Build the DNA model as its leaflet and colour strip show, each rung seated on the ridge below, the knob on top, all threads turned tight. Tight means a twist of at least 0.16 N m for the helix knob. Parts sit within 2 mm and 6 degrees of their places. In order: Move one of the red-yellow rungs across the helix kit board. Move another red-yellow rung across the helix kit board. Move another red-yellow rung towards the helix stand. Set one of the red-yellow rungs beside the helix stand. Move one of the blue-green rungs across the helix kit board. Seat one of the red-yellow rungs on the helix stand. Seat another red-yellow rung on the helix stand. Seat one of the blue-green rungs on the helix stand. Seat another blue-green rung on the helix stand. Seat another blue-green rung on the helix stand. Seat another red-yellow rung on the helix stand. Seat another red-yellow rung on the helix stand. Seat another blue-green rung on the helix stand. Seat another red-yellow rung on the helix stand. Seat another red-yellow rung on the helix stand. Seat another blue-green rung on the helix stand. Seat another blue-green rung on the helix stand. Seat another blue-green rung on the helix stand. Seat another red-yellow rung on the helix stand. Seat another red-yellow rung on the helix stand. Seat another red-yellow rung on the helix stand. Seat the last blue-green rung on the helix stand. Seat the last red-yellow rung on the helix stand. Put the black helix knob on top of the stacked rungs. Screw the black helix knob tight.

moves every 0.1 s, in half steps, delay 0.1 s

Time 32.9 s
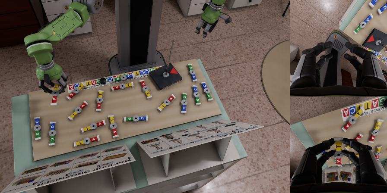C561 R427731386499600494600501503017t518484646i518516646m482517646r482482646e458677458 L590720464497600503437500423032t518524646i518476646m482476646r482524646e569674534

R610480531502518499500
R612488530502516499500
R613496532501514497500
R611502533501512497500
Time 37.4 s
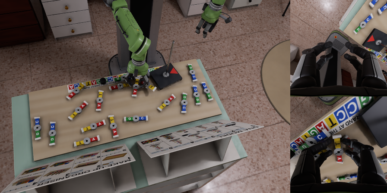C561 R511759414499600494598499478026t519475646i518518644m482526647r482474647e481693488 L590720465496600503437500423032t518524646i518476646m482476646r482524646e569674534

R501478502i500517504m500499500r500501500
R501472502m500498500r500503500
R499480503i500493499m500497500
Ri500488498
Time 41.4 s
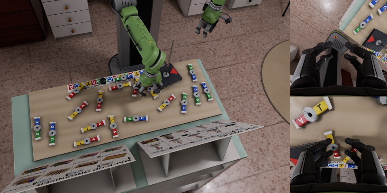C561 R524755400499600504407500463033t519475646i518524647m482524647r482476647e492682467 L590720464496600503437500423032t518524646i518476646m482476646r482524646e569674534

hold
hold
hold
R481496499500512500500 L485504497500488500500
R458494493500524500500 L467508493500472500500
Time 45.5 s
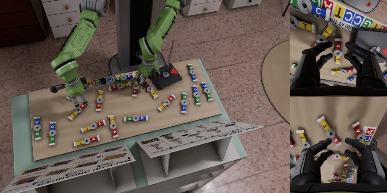C561 R447748382504600502462500592033t519475646i518524647m482524647r482476647e465679455 L523754411503600497583500556032t518524646i518476646m482476646r482524646e553684483

L516470471
L536452449500502500500
L558448439500508500500
L583456444500520500500
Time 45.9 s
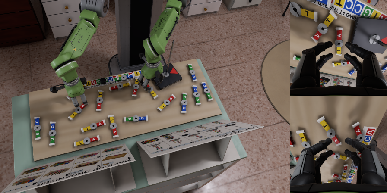C561 R447748382504600502462500592033t519475646i518524647m482524647r482476647e465679455 L526749405503600497583499556032t518524646i518476646m482476646r482524646e554681479

L602474458500534500500
L614498475500544500500
R502496504 L615516485500552500500
L609534496499560498500
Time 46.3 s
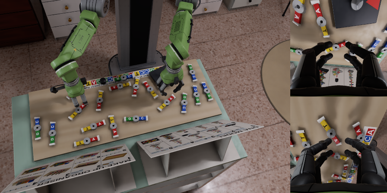C561 R447748382504600502462500592033t519475646i518524647m482524647r482476647e465679455 L549744395501600497595500532032t518524646i518476646m482476646r482524646e561678473

L596542500497562499500
L568542504499548498500
R501498502 L541532505499532498500
L520516503500518500500
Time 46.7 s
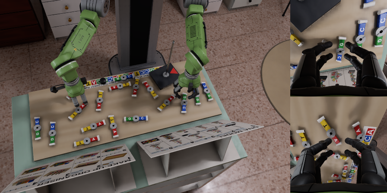C561 R447748382504600502462500592033t519475646i518524647m482524647r482476647e465679455 L567753394500600496600500494032t518524646i518476646m482476646r482524646e570680474

L511506503500508500500
hold
hold
hold
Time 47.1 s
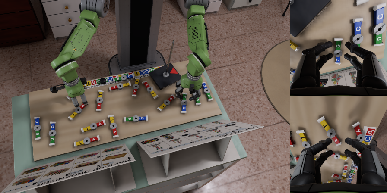C561 R447748382504600502462500592033t519475646i518524647m482524647r482476647e465679455 L568754395500600496599500488032t518524646i518476646m482476646r482524646e571680474

L499506503
L498514501
L498522501
L499526503
L500520504
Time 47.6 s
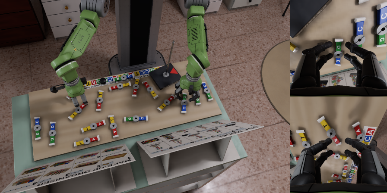C561 R447748382504600502462500592033t519475646i518524647m482524647r482476647e465679455 L568757394500600496599500488032t518524646i518476646m482476646r482524646e571679473

L502512504
L502506504
hold
hold
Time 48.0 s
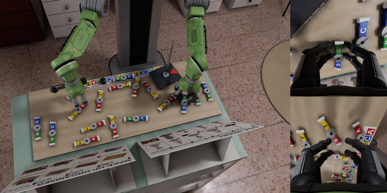C561 R447748382504600502462500592033t519475646i518524647m482524647r482476647e465679455 L568761395500600496599500488032t518524646i518476646m482476646r482524646e571679472

Lt500498500i500502500m500502500r500498500
Lt500496500i500505500m500505500r500495500
hold
Lt500496500i500505500m500505500r500495500
Lt500496500i500505500m500505500r500495500
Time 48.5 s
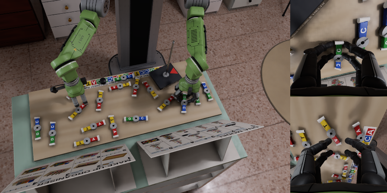C561 R447748382504600502462500592033t519475646i518524647m482524647r482476647e465679455 L568761395500600496599500488025t518521646i518480646m482480646r482520646e571679472

Lt500496500i500505500m500505500r500495500
Lt500499500i500503499m500503499r500497499
Lt500493497i500511495m500511495r500489495
Lt500488495i500519492m500519492r500481492
Lt500486494i500521491m500521491r500478491
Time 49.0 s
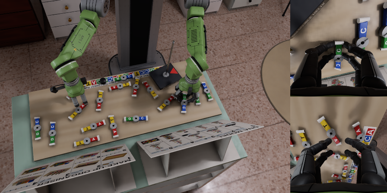C561 R447748382504600502462500592033t519475646i518524647m482524647r482476647e465679455 L568761395500600496599500488020t518519647i518483646m482482647r482518647e571679472

Li500520492
Lr500480492
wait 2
L501484502
L501468502498504501500
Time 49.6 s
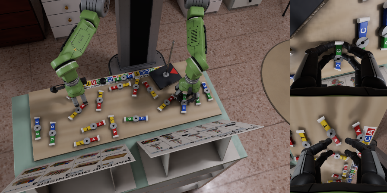C561 R447748382504600502462500592033t519475646i518524647m482524647r482476647e465679455 L568761395500600496599500488018t518518646i518483646m482483646r482517646e571679472

L498464505500522500500
L496470509503542501500
L493480508503556501500
L492490507504560503500
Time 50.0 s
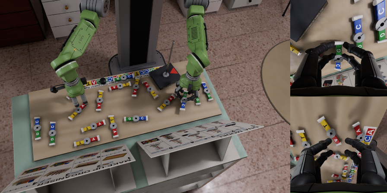C561 R447748382504600502462500592033t519475646i518524647m482524647r482476647e465679455 L567755395499600497596500473018t518518646i518483646m482483646r482517646e571680474

L493498508504558503500
L495502507503550501500
L497510506501532502500
L497516504501516502500
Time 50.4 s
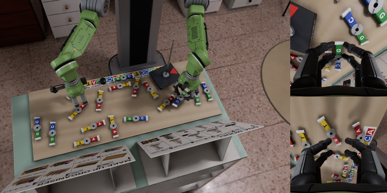C561 R447748382504600502462500592033t519475646i518524647m482524647r482476647e465679455 L566754396497600500578502437018t518518646i518483646m482483646r482517646e570679473

L502512504
L502506504
hold
hold
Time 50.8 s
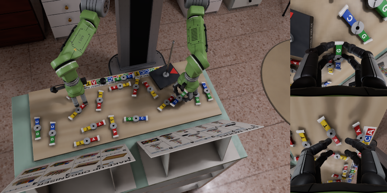C561 R447748382504600502462500592033t519475646i518524647m482524647r482476647e465679455 L565757396496600501573503432018t518518646i518483646m482483646r482517646e570678472

hold
L501504502
L501512502
L501514502
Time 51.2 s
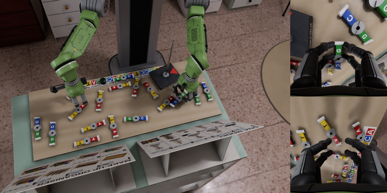C561 R447748382504600502462500592033t519475646i518524647m482524647r482476647e465679455 L565758396496600501573503432018t518518646i518483646m482483646r482517646e570678472

L502514504t500490496i500515494m500515494r500485494
Lt500497499i500505499m500505499r500495499
L502502504t500501500i500499500m500499500r500501500
Lt500501500i500499500m500499500r500501500
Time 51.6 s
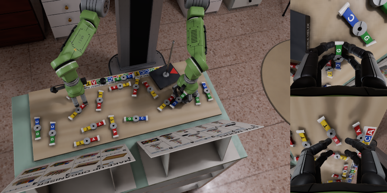C561 R447748382504600502462500592033t519475646i518524647m482524647r482476647e465679455 L565760396496600500573503432019t518518646i518483646m482482646r482518646e570678471

Lt500502500i500498500m500499500r500502500
Lt500502500i500498500m500498500r500502500
Lt500503500i500497500m500497500r500503500
hold
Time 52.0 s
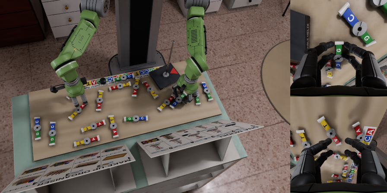C561 R447748382504600502462500592033t519475646i518524647m482524647r482476647e465679455 L565760396496600500573503432024t518521646i518480646m482480647r482520646e570678471

Li500497500m500497500r500503500
Lt500501500i500497500
L501496502t500501500m500498500r500502500
L501486502
L501474502
L500468504
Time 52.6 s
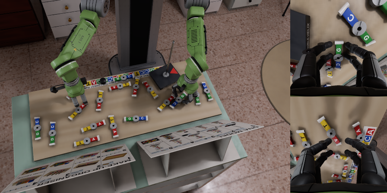C561 R447748382504600502462500592033t519475646i518524647m482524647r482476647e465679455 L565759396496600500573503432031t518523646i518476646m482476647r482524647e570678471

L500470504
L501480502t500501500
hold
hold
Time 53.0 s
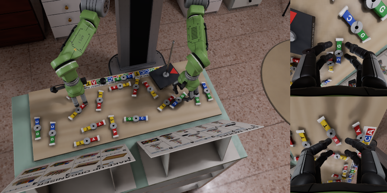C561 R447748382504600502462500592033t519475646i518524647m482524647r482476647e465679455 L565754396496600500573503432031t518524646i518476646m482476647r482524647e570679473

hold
L486488499499494498500
L466474496499484498500
L439460492497470499500
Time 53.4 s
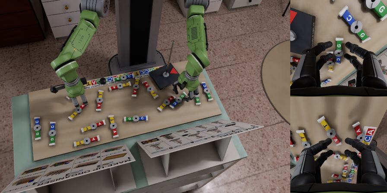C561 R447748382504600502462500592033t519475646i518524647m482524647r482476647e465679455 L564753396497600500574502433032t518524646i518476646m482476647r482524647e570678472

L418452492498458501500
L405454497498444501500
L401464506498434501500
L409484522499428498500
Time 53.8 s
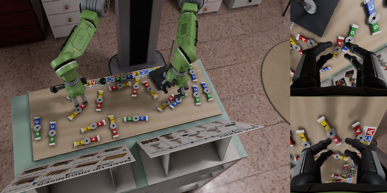C561 R447748382504600502462500592033t519475646i518524647m482524647r482476647e465679455 L551746394497600498588501452032t518524646i518476646m482476647r482524647e563677471

L422500533499426498500
L438518545500426500500
L447530549498428501500
L459542554498430501500
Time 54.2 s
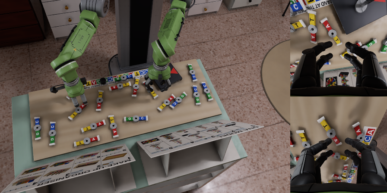C561 R447748382504600502462500592033t519475646i518524647m482524647r482476647e465679455 L531744399501600496600500509032t518524646i518476646m482476647r482524647e556678475

L468546554500436500500
L478536544500454500500
L489522526498472501500
L496510514498486501500
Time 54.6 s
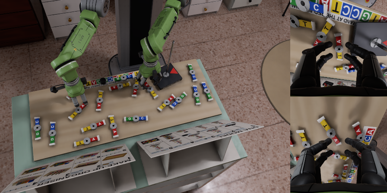C561 R447748382504600502462500592033t519475646i518524647m482524647r482476647e466679455 L524753409503600496586499551032t518524646i518476646m482476647r482524647e553683482

L499504507500494500500
hold
hold
hold
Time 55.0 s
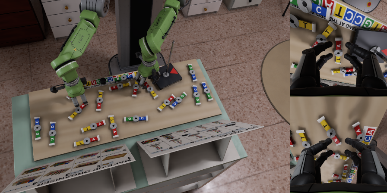C561 R447748382504600502462500592033t519475646i518524647m482524647r482476647e465679455 L523755411503600496583500556032t518524646i518476646m482476647r482524647e553683483

L502506504
L502516504
L502524504
L503524501
L501520502
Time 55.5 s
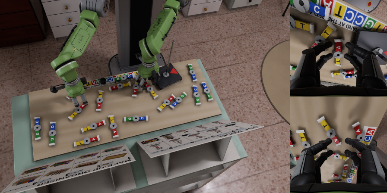C561 R447748382504600502462500592033t519475646i518524647m482524647r482476647e465679455 L523758411503600496583500556032t518524646i518476646m482476647r482524647e553683483

L501512502
L502506504
hold
Lt500498500i500502500m500503500r500498500
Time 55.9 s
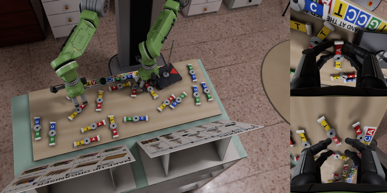C561 R447748382504600502462500592033t519475646i518524647m482524647r482476647e465679455 L523761411503600496583500556032t518524646i518476646m482476647r482524646e553683482

Lt500496500i500505500m500505500r500496500
Lr500496500
Lt500496500i500505500m500505500r500496500
Lt500496500i500505500m500505500r500496500
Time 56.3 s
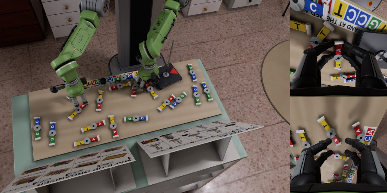C561 R447748382504600502462500592033t519475646i518524647m482524647r482476647e465679455 L523761411503600496583500556025t518521646i518480646m482480647r482520646e553683482

Lt500496500m500505500r500495500
Lt500501500i500501500m500500499r500501500
Lt500496498i500508497m500509497r500492497
Lt500490496i500516494m500517493r500484494
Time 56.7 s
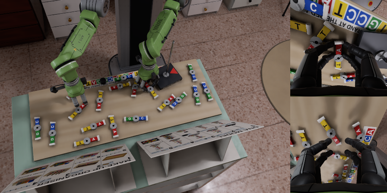C561 R447748382504600502462500592033t519475646i518524647m482524647r482476647e465679455 L523761411503600496583500556022t518519646i518481647m482481647r482520647e553683482

Lt500485494i500521491m500522490r500477490
Lm500521491r500478491
hold
hold
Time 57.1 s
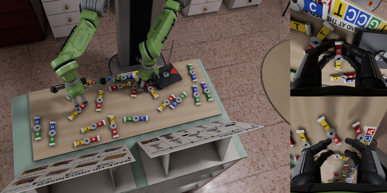C561 R447748382504600502462500592033t519475646i518524647m482524647r482476647e465679455 L523761411503600496583500556018t518518646i518484646m482484646r482518646e553683482

L501480502
L501458502500502500500
L507430501500516500500
L514408501500532500500
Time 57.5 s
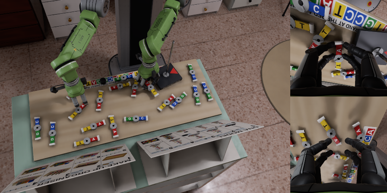C561 R447748382504600502462500592033t519475646i518524647m482524647r482476647e465679455 L523756411503600496584500555018t518518646i518484646m482484646r482518646e553683483

L519396501500544500500
L521392500500550500500
L521390500502554499500
L522390499501554497500
